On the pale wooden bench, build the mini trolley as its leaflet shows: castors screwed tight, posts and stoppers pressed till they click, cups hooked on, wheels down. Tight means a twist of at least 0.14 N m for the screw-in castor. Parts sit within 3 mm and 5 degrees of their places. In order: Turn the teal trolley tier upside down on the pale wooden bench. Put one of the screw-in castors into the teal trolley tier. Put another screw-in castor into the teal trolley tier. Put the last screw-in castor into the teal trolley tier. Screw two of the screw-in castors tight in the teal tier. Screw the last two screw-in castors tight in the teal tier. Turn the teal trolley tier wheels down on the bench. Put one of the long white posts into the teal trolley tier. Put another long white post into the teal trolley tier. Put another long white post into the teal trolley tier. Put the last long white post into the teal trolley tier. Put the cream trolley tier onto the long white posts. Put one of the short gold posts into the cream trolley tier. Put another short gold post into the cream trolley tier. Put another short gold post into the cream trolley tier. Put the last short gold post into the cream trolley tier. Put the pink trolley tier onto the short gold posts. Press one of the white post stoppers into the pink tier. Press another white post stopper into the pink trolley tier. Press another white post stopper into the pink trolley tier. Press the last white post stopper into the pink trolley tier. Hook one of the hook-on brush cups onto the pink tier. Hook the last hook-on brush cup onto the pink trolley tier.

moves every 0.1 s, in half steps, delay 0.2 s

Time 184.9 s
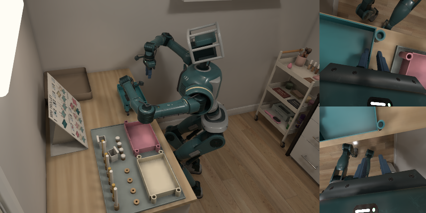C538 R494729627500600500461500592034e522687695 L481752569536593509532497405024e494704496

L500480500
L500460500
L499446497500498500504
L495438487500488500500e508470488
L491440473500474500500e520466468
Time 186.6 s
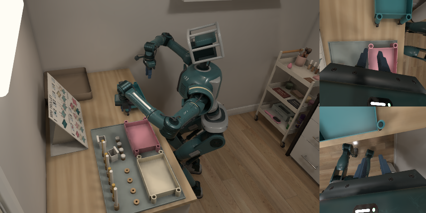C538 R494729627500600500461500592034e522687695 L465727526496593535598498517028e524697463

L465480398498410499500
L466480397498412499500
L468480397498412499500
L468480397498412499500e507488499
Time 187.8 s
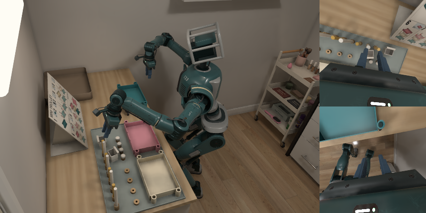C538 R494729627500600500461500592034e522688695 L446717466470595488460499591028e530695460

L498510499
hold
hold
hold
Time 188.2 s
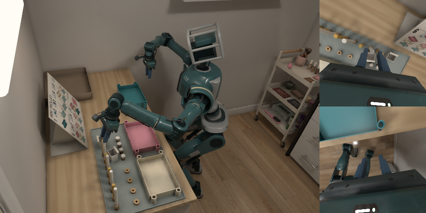C538 R494729627500600500461500592034e522688695 L445721463472595485452500587028e530695460

hold
L500508500501500498497
L500518500
L500532500
L500542500
L500540500
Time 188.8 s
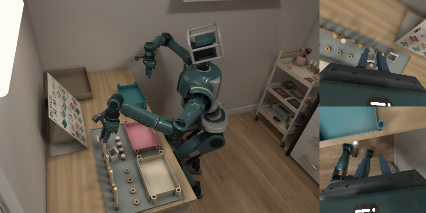C538 R494729627500600500461500592034e522688695 L445722463472595485452500588025e530696460

L500534500
L500522500
L500514500
L500506500
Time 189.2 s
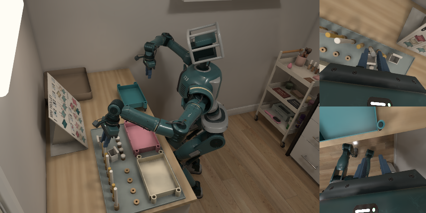C538 R494729627500600500461500592034e522688695 L445730463472595485452500588025e532698459

hold
hold
L500500500500500500475
hold
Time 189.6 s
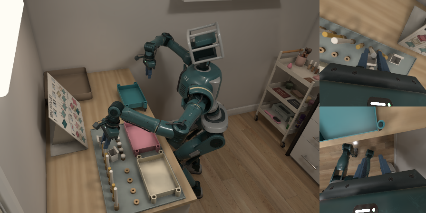C538 R494729627500600500461500592034e522688695 L445732463472595485452500588025e532699459

hold
hold
hold
hold
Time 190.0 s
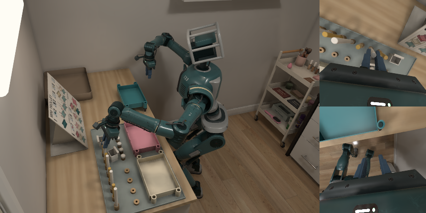C538 R494729627500600500461500592034e522688695 L445732463472595485452500588013e532699459

R510502507 L500490500
R523506518 L500480500
R543512534 L502460501
R560518547 L501446503
R568520553 L504434506
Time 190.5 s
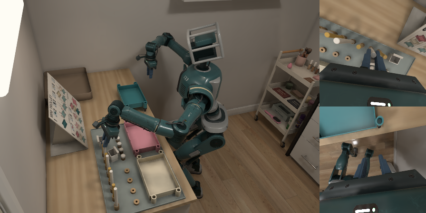C538 R497730629500600500461500592034e524688696 L445730463472595485452500588013e532699459

R566520552 L506432514500502500500
R551514542 L516440532499508502500e496478505
R532510526 L525456554497512501500e504482500
R514504511 L535474575498518499500
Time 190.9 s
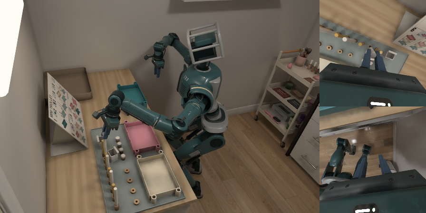C538 R511734640499600500461500592034e535692707 L446716465472595485453500588013e529695461

L544486593501522498500
L548492603503524499500
R500500500 L547494605500524500500
L539494608500524500500
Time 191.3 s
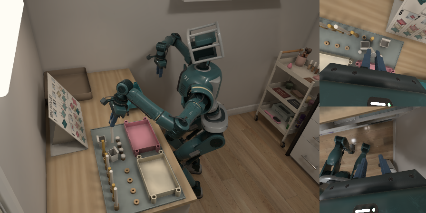C538 R513735642500600500461500592034e540693710 L454711482470595488465501594013e531693460

L530494608501524498500
L514494609501524498500e469474523
L500494614501524498500
L491492615502524501500
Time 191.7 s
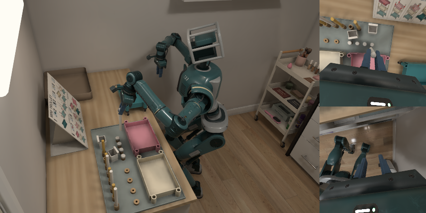C538 R514735642500600500461500592034e540693710 L461710503468595493481501598013e529692461

L485492617502526501500
L483492616502524501500
L482492618500524500500
L482492618500524500500e446470569
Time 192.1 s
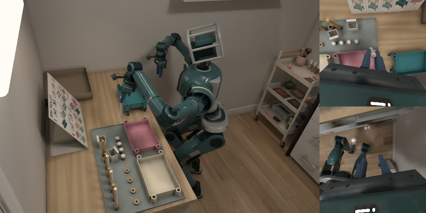C538 R513735642500600500461500592034e540693710 L459708527467595499499501600013e519686470

L482492618500526500500e449474573
L483492616502526501500e454476576
L485494617502524501500
L485492617502524501500
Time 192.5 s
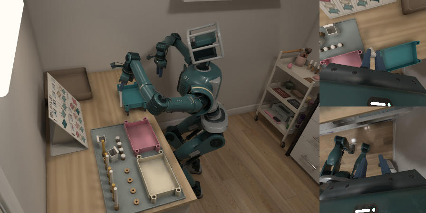C538 R513735642500600500461500592034e540693710 L455706551468595504516501599013e507680484

L485492617500524500500
L484492615499524502500
L483492616501524503500
L483492616502526501500
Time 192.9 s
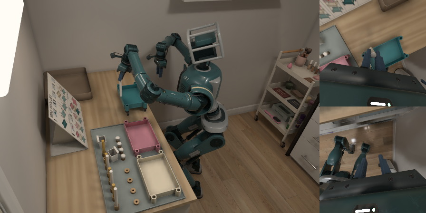C538 R513735642500600500461500592034e540693710 L452705576470595510533501594013e498676502

L485494613502524501500
L485498608502522501500
L486504598501520503500
L488514574501516503500
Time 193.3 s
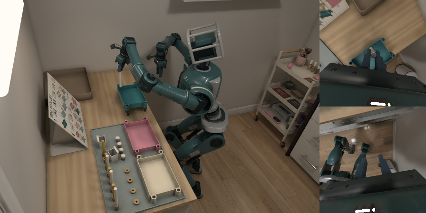C538 R513735642500600500461500592034e540693710 L448703600472595515549500587013e494675524

L493520550501510503500
L495522524500506500500
L498518508
L498512499
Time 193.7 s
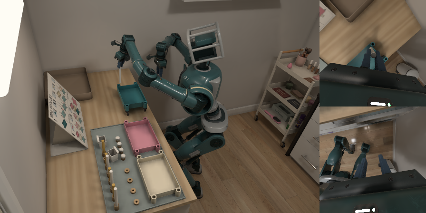C538 R513735642500600500461500592034e540693710 L447706614473594519558501582013e493676539

hold
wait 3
L498504504
L494508508502500501500
L487514514
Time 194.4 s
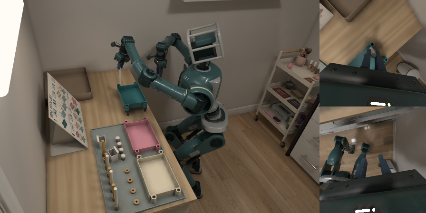C538 R513735642500600500461500592034e540693710 L446709614473595518558501581013e493678539

L484518514
L487516514
L490512511
L495508506
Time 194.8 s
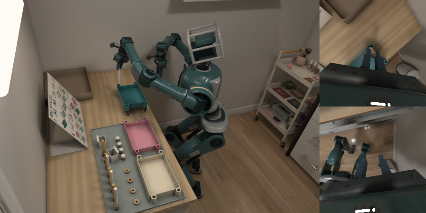C538 R513735642500600500461500592034e540693710 L444711616473594519558500581013e493679542

L498508504
L500508500
L500510500501500498500
L500512500
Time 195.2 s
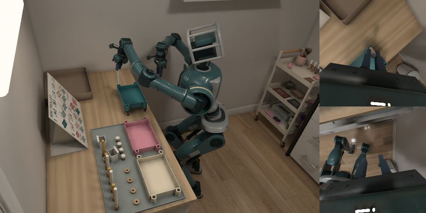C538 R513735642500600500461500592034e540693710 L443713618473594519558500581013e493681544

L500512500
hold
hold
hold
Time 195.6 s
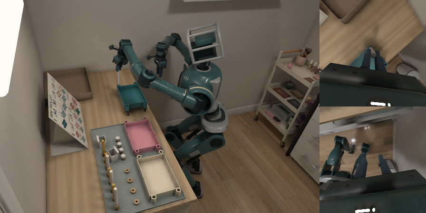C538 R513735642500600500461500592034e540693710 L443716618474594520558499581013e492682543

L500508500
L499514497
L499520497
L500518500
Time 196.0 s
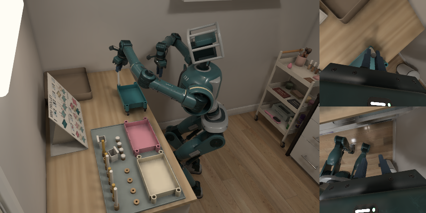C538 R514735642500600500461500592034e540693710 L443717618474594520558499581013e492682543

L500518500
L500524500
hold
hold
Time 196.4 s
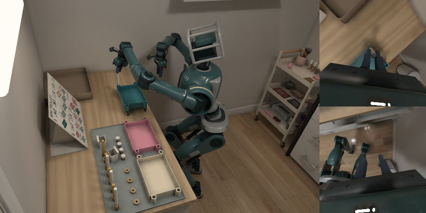C538 R514735642500600500461500592034e540693710 L443719618473594520558499581013e491683542

L500510500
L500502500498500499512
L500500500498500499500
L500498500
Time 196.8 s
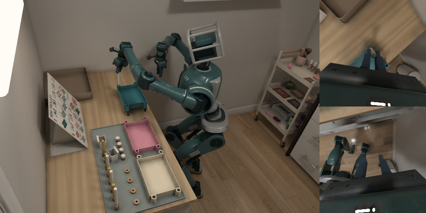C538 R514735642500600500461500592034e540693710 L443719618473594520558500581013e491683541

hold
hold
hold
L500492500
L500480500
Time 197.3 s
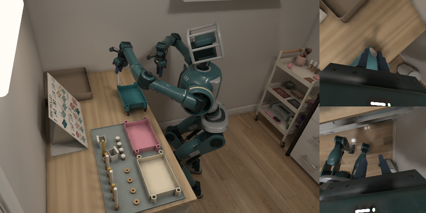C538 R513735642500600500461500592034e540693710 L443719618473594519558500581025e491683542

L501464498
L500452496500500500503
L501448480500496500500
L501452461498490499500
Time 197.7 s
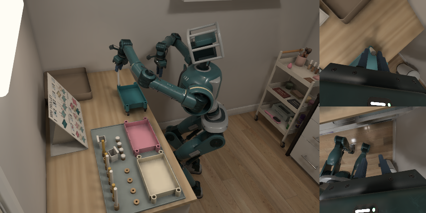C538 R513735642500600500461500592034e540693710 L443713617473594519558500581025e492681543

L502470428499484497500
L504486404499480497500
L503498384499476497500
L504504377499476497500
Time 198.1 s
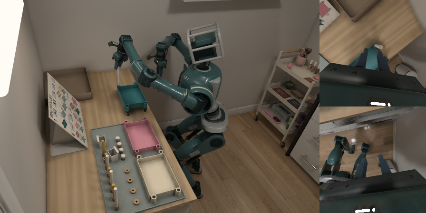C538 R514735642500600500461500592034e540693710 L443705607473595517551500586028e493677538

L505508371499474497500
L506508374497474496500
L507508372497472496500e525504403
L507508372498472495500e532506407
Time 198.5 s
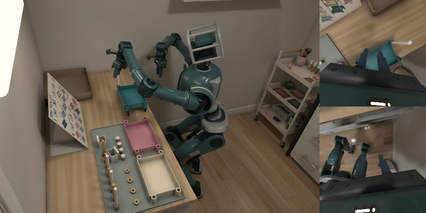C538 R513735642500600500461500592034e540693710 L445706581471595511535500594028e494677515

L505508371500474496500e535510410
L504508373500474496500
L506506374499474497500
L507508372497472496500
